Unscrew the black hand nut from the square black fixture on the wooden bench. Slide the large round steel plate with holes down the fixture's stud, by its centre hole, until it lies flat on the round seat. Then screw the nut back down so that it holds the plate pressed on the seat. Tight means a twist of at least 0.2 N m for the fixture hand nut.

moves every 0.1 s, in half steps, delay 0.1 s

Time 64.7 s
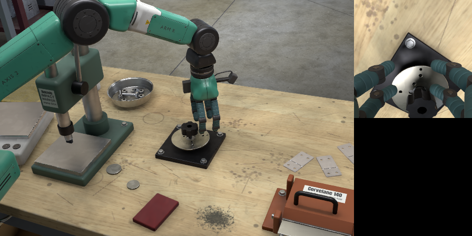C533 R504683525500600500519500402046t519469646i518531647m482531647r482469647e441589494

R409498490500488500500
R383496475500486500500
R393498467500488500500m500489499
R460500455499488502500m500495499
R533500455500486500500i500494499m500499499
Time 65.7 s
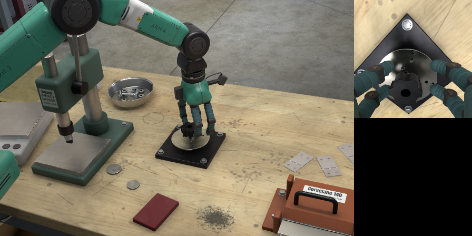C533 R500682521500600500539500408046t519469646i518531647m482531646r482464647e440584492

R423498494501486498500r500502500
R399498455501488498500
R404500442500488500500m500489499
R465502447499486502500m500495500
R536500461499486502500i500494499
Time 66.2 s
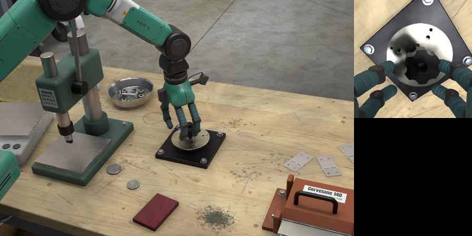C533 R485683518500600500550500413051t519469646i518536647m482532646r482469647e432572492

R585502500500486500500m500501500
R592502542500486500500i500499500m500501500
R565502572500488500500t500508499
R530502580501488498500
R473504535500488500500t500501500r500508499
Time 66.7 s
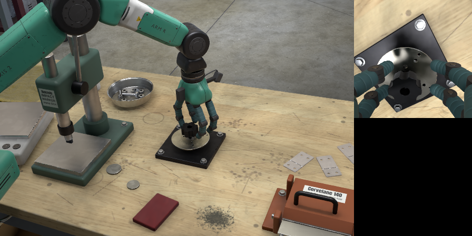C533 R499682522500600500561500420046t519469647i518530647m482531647r482463647e439584493

R428498478499486497500t500499500i500501500r500502500
R411496432501486498500m500499500
R419498418502488501500m500490499
R480502438499488502500i500496499
R544500471499486502500i500493499m500498500
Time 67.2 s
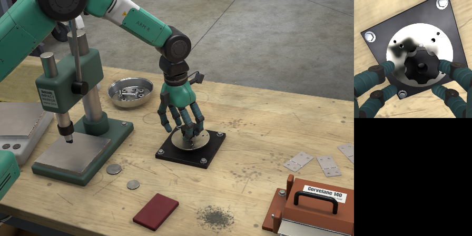C533 R485683516500600501570500428052t519469646i518537647m482532647r482469647e433572490

R580502523499486502500i500497500
R581502563500486500500i500499500
R547502587499486497500t500508500
R507502585499488497500t500504500
R463504529500488500500t500501500r500509499
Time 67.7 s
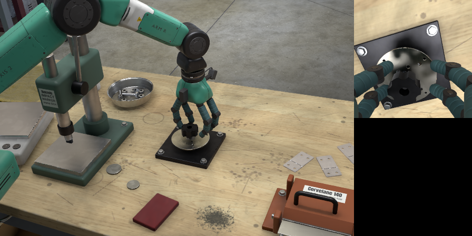C533 R498683523500600500578500438046t519468647i518530647m482531647r482462647e439584494

R436498462500486500500r500503499
R432496409500486500500m500499500r500501500
R443500400502488501500m500490499r500499500
R494500435500488500500m500494499
R548500483500488500500i500494499m500498499
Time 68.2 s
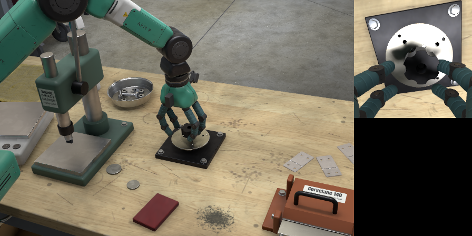C533 R486683515500600500585500448050t518469647i518536647m482532647r482470647e433573490

R573502542499486502500i500498500
R560504581499486502500m500501500
R524502596498486499500t500508499
R490500591501488498500
R477502554501492498500t500501500r500508499
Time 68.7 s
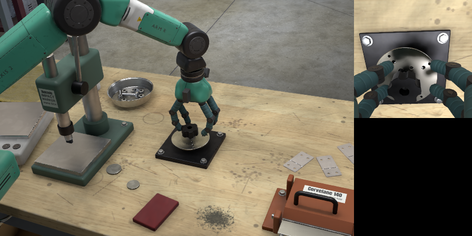C533 R497683524499600500591501459046t518469647i518530647m482531646r482463647e438584495

R486500522i500501500r500503500
Rr500501500
hold
hold
R477500457500494500500
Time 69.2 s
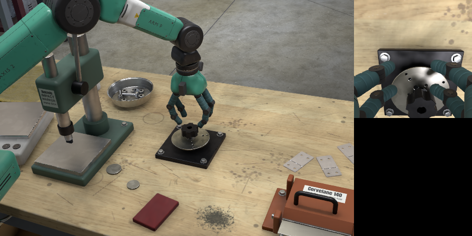C533 R494684532500600500593500462045t518470647i518531647m482531646r482469647e437584499

R459500415500488500500
R458498388500486500500
R470498394499486502500m500490499
R517500444499486502500i500495499
R556502505500486500500i500494499m500498500
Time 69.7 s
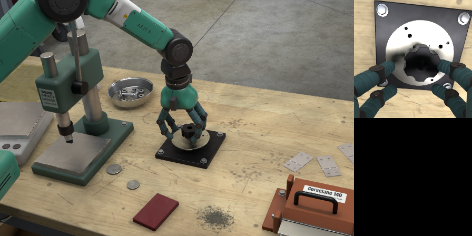C533 R488683513500600500596500471050t518470647i518536647m482532647r482469647e434573488

R561504565500486500500i500498500
R533502597500486500500m500501500
R494500598498486499500
R464500572499486497500
R455502500501486498500r500508499
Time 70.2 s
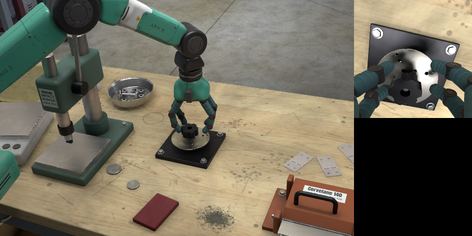C533 R495684526499600500599500484046t518469647i518531647m482531646r482463647e438583495

R467498429501486498500r500502500
R487500385502486501500m500498500
R501502390501486503500m500490499
R530502448499486502500
R552500519497486501500i500495499m500498500
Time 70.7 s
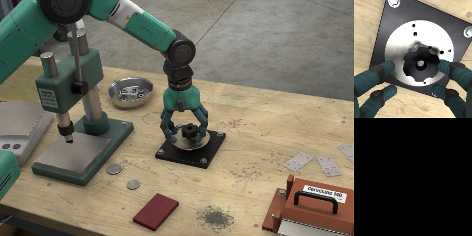C533 R490684512500600501600500497050t518469647i518535647m482532647r482469647e435574488

R541502578497486501500i500498500
R508502602500484500500
R470500592501486498500m500501500
R445500560501486498500
R457502489501486498500r500508499
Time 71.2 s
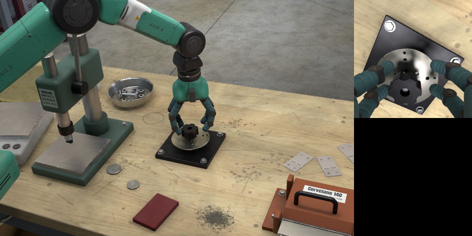C533 R494684526499600500599501511046t518469647i518530647m482530647r482463647e437582496

R486498422501486498500i500501500r500502500
R516500385500486500500m500498500
R530500393501486503500m500490499
R543502459499486502500i500495499
R546502532500486500500i500494499m500498500
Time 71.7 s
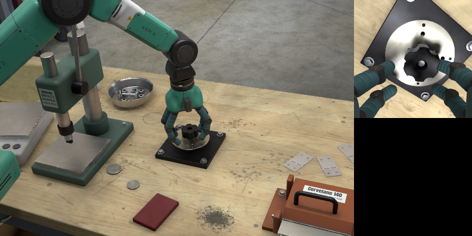C533 R492684511500600500597500524050t518469647i518536647m482532647r482469647e436575488

R519502586500486500500i500498500
R482502600500486500500
R449500581499486497500
R432500544501486498500r500508499
R461500475500486500500r500508499
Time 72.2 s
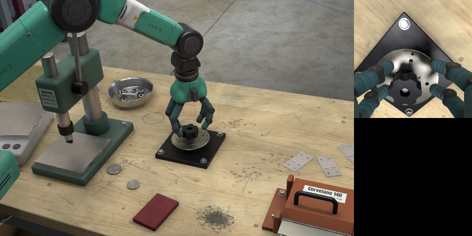C533 R492684526500600500593500536046t518469647i518531647m482531647r482463647e436581496

R507498419500486500500r500502500
R546500394500486500500
R557502406502488501500m500490499
R552502471499488502500m500496499
R535502541499486502500i500495499
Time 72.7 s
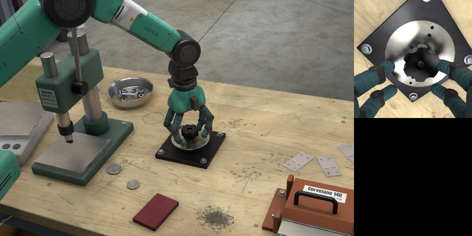C533 R494684511500600500588500548050t518469647i518535647m482532647r482469647e437577488

R496502588498484499500
R457502591501486498500t500501500m500501500
R429500564501486498500t500508499i500501500
R419500531501488498500r500508499
R444500507500492500500t500501500i500501500r500508499
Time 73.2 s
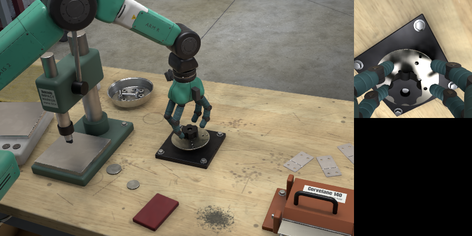C533 R490685526500600500580500559046t518469647i518531647m482531646r482463648e435580496

R476498497t500499500r500502499
hold
Rr500499500
hold
R514500478500498500500
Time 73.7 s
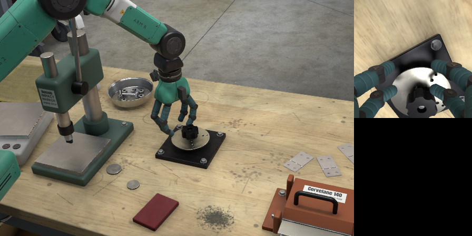C533 R483685527500600500578500562046t518469647i518531647m482531646r482469646e432575497

R539500442500492500500
R564500418500486500500
R578502410500486500500m500492499
R571502452500486500500i500499500m500492499
R542502520500486500500i500493499m500498500
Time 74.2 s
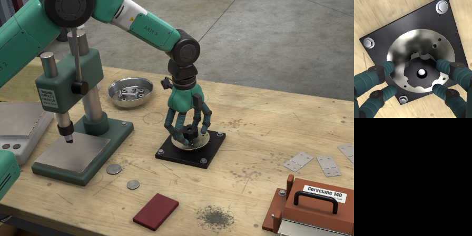C533 R494684513500600500573500568052t518469647i518537647m482533647r482469647e438578489

R499500573498486499500
R450500587498486499500i500499500
R420500563501486498500
R411500521501486498500t501507499
R446500480500486500500t500502500r500510499
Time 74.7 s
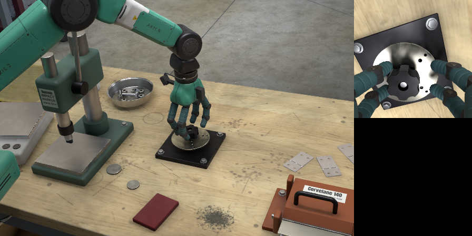C533 R491685524500600500564500577047t518468647i518531646m482531647r482461647e436580495

R514500445502486501500r500504499
R573500430502488501500r500501500
R601502431499488502500m500492499
R579502472499486502500m500492499
R537502531500486500500i500493499m500498500
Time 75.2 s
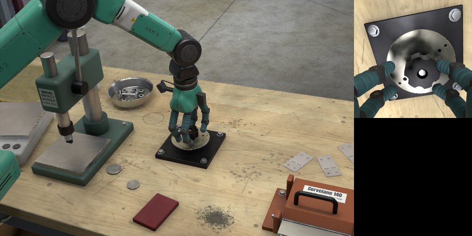C533 R495685514500600500553500585051t518470647i518537647m482533647r482469646e438579489

R480502568498486499500
R432500570498486499500i500499500
R408500541501486498500t501505499
R408500499501488498500t501506499
R452500467500486500500t500501500r500510499
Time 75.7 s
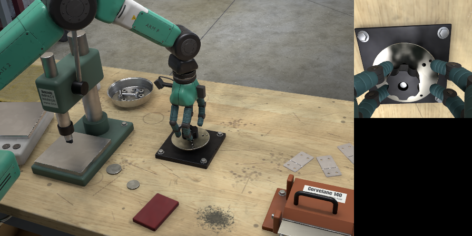C533 R490685524500600500542500591046t518468647i518531646m482531647r482461647e435579495

R528500449502486501500r500504499
R588502451502486501500r500501500
R614504459499488502500m500492499
R584502494499488502500m500492499
R529502537500486500500i500493499m500498500
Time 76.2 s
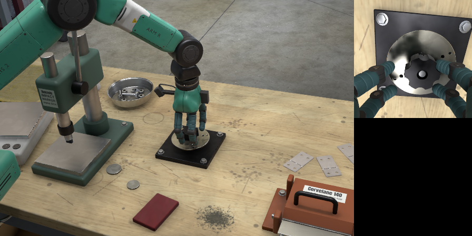C533 R497685515500600500530500595052t518469647i518537647m482533647r482469647e439581490

R465500563501486498500
R416498551498486499500i500499500
R400500515500486500500t501505499
R412500475500486500500t501507499
R461500456500486500500t500502500r500510499
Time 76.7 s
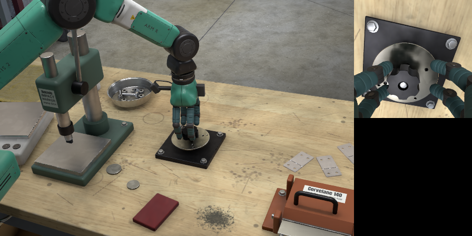C533 R489685523500600500517500598047t518468647i518531646m482531647r482461647e435578495

R540500456500486500500r500504499
R597502474502486501500t500499500r500501500
R620504491499488502500m500492499
R583502515500488500500m500492499
R515502543500486500500i500493499m500498499
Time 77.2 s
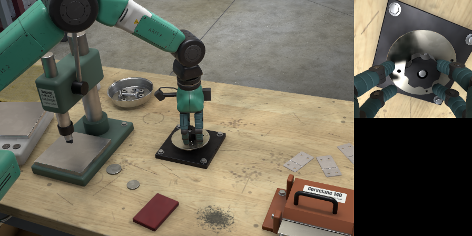C533 R498685516500600500504500600052t518469647i518537647m482533647r482469647e440582490

R448500552500486500500
R406500528499486497500i500499500m500501500
R400500489501486498500
R421500452500486500500t500506499
R449500449499490502500t500502500r500510499
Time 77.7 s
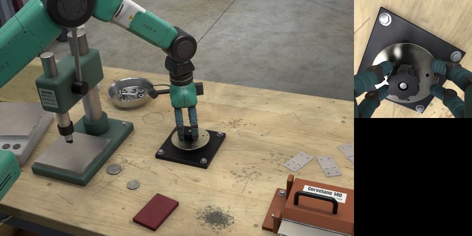C533 R488686522501600500491500600047t519468647i518531647m482531646r482461648e434577494

R481500467r500504499
Rr500501500
Rt500499500
R499500502500500500500
hold
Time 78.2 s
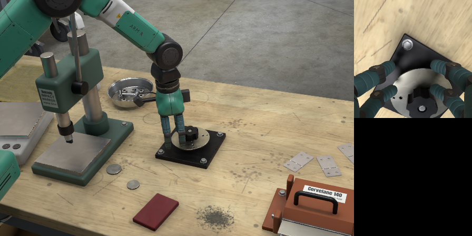C533 R481686515500600500487500599045t519470647i518531647m482531646r482469647e432571490

R500500500
R507500500
R547500501500494500500
R589502505500490500500
R614502515500488500500m500496500
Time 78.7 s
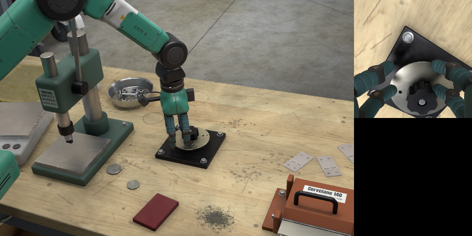C533 R487685516500600500484500599046t519469647i518531647m482539647r482469647e433573490

R607504525500488500500m500489499
R546500539501488498500m500495500
R475502546501488498500i500494499m500499500
R418498524501486498500i500498500
R399498488498486499500
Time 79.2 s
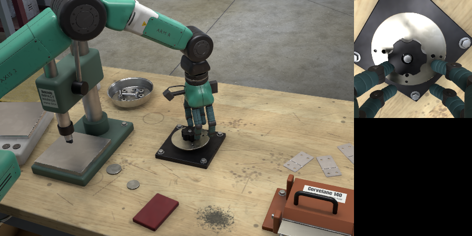C533 R498686524500600500473500596050t518465647i518531647m482530647r482469647e440586494

R414500453500488500500t500508499
R447502433499488502500t500504500r500506499
R516500456500488500500t500501500r500507499
R577500499499488502500r500502500
R602502537500488500500
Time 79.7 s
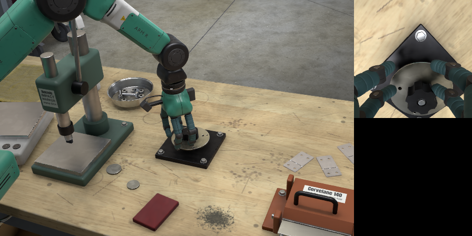C533 R487686514500600500462500592045t518470647i518531647m482538647r482469647e434573490

R599504549500488500500m500489499
R547502549501488498500
R476502542500488500500i500493499m500498500
R422498514500486500500
R404498472501486498500i500499500m500501500
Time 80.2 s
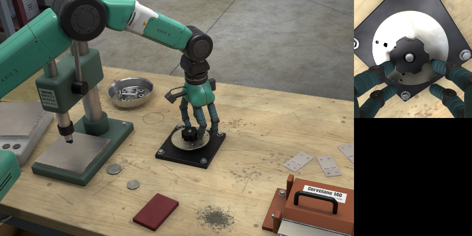C533 R497686525500600500451500587048t518467647i518531647m482530647r482469647e440587495

R422500436500488500500
R456500420499488502500t500504499i500501500
R513502454499488502500t500501500r500508499
R568502505499488502500r500503499
R592504553499488502500r500501499
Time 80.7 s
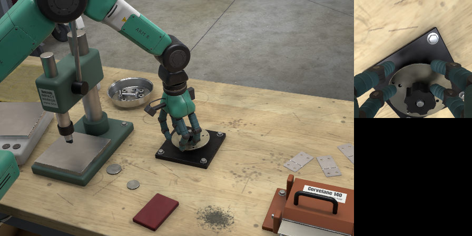C533 R488686512500600500441500581045t518469646i518531647m482535647r482469647e434574489

R593504573500488500500m500490499
R543502563501488498500m500492499r500499500
R474502541501488498500i500492499m500497500
R425498499501488498500m500499500
R413496454501488498500i500499500m500501500
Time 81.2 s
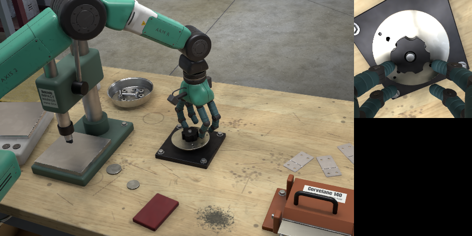C533 R496687526500600500432500574047t518468647i518531647m482530646r482469646e440587496

R438500423500488500500
R473502412499488502500t500505499
R519502451499486502500t500501500r500508499
R561500515499486502500r500503500
R552502552r500501500
